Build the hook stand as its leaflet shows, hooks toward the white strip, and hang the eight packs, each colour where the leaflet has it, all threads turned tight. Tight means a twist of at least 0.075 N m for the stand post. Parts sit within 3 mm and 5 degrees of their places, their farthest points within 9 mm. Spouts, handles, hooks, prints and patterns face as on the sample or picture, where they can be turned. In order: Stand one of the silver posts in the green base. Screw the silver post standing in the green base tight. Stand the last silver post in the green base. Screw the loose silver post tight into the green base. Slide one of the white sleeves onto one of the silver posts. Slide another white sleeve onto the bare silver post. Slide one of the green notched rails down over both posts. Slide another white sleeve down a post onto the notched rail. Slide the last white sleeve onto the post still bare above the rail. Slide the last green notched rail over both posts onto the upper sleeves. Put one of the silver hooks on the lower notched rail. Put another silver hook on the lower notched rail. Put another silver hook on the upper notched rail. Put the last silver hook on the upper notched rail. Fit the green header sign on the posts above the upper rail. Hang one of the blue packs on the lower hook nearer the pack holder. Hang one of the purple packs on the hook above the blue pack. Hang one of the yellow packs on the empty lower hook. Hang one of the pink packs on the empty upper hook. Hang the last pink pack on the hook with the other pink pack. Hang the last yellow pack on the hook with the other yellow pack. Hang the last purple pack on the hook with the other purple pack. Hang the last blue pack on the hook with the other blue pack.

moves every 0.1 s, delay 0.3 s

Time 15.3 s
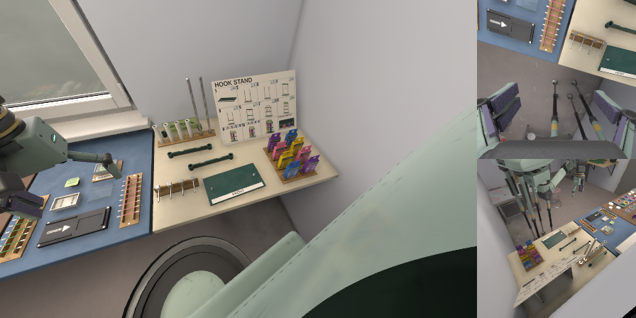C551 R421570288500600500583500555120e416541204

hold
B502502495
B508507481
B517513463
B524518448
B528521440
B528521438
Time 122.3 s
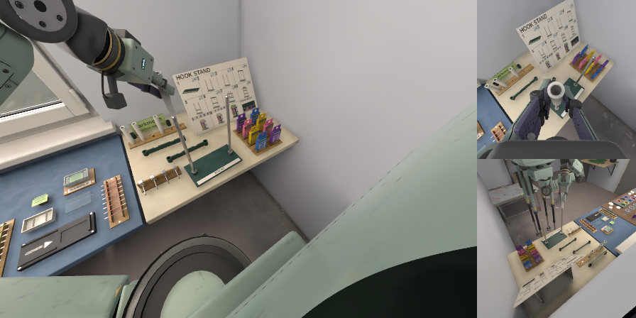C551 R450550349514574566598501478020e402548240

hold
R500505500
R500510500
R499512501
R499512500
R500514500500501501500
R500518500
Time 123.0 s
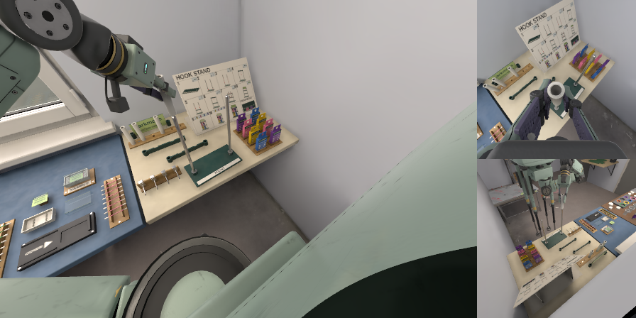C551 R450552349514574566598500478020e402549240

R500529500500500500500
R500540500e496519490
R500548500e496523489
R500552500e497524490
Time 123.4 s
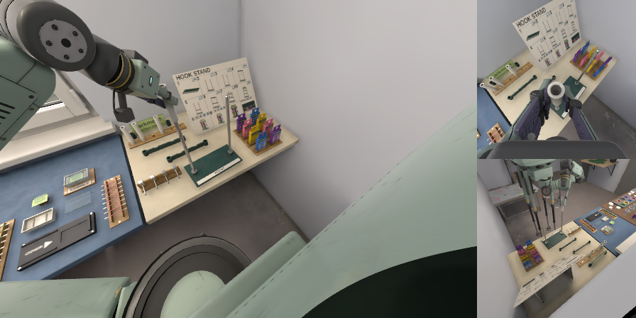C551 R450558350514574566597501477020e401553239

R500552500e497526491
R500552500
R500554500
R500553500
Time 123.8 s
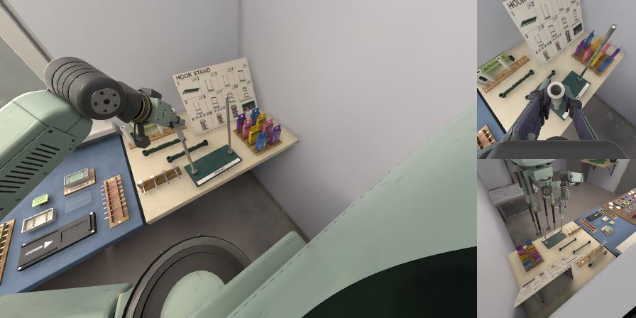C551 R450578350514574566597501478020e399563235

R500552499
R500550499
R500543499
R500536500
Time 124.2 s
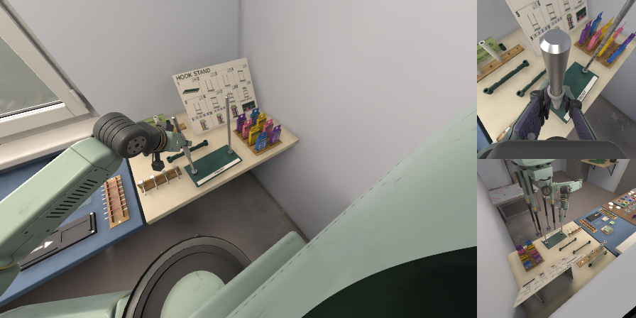C551 R450601350514574566597501478020e399575232

R500525500
R500516499
R500508499
hold
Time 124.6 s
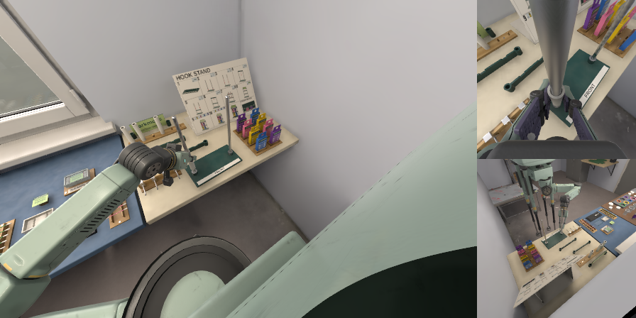C551 R450620350514574566597501478020e399585230

hold
R500500500500500500513
hold
hold
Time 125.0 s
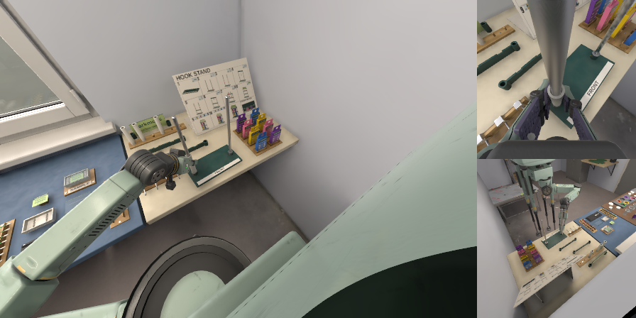C551 R450624350514574566597501478020e400588229

hold
hold
hold
R498493494
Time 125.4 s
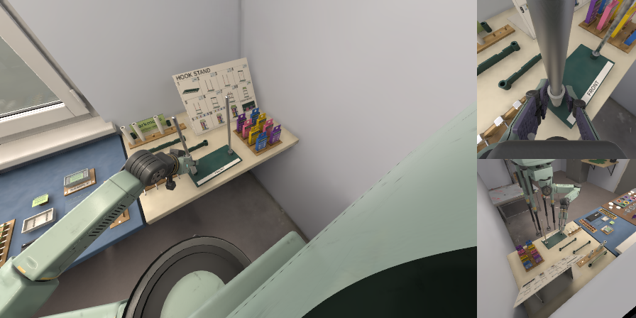C551 R450624349514574566597501478033e400588229

R496486487499500500503
R492484480498498500500e504490480
R485486477496496501500e505488478
R474491480494494501500
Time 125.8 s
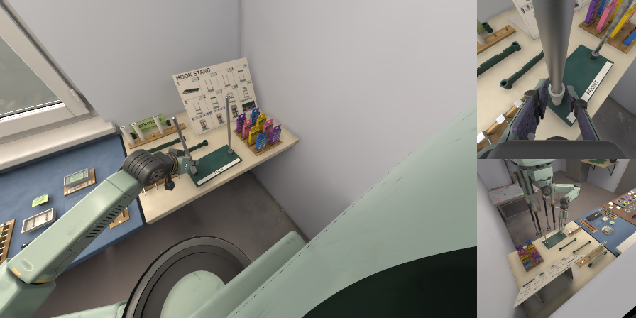C551 R450622348514574566598501478033e400587228

R465495488493493501500
R457495503493492500500
R453493516494490500500
R453492527495489500500
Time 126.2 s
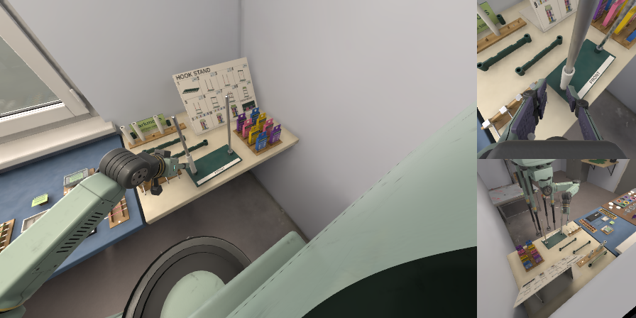C551 R441616339509578562599501484036e402581219

R456493531496488501500
R457494534497488501500
R457495535498487500500
R457497536500486500500
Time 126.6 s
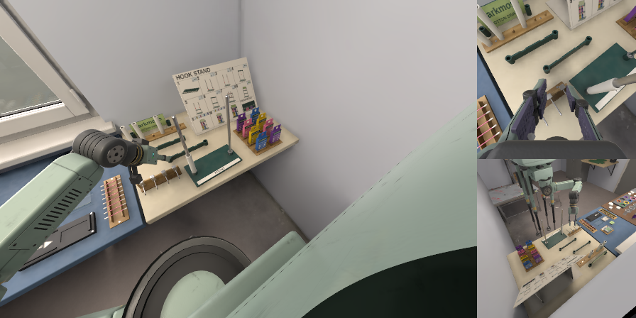C551 R422614347501583556600500498036e400574224

R456498537501485501500
R457500536502485501500
R457502535503485502500e499503532
R456504534505484502500
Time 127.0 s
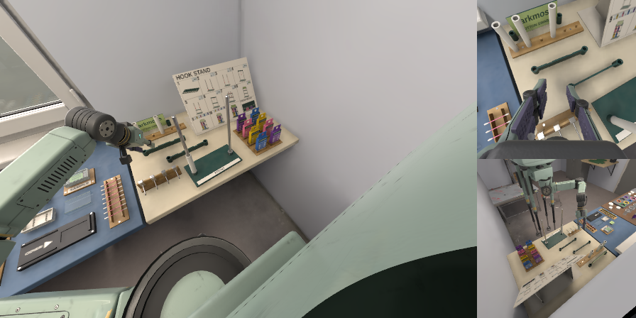C551 R404612361491584553598500517036e398569238

R457507534506483503500
R456510533507483504500
R460512530507484504500
R468512524506486504500
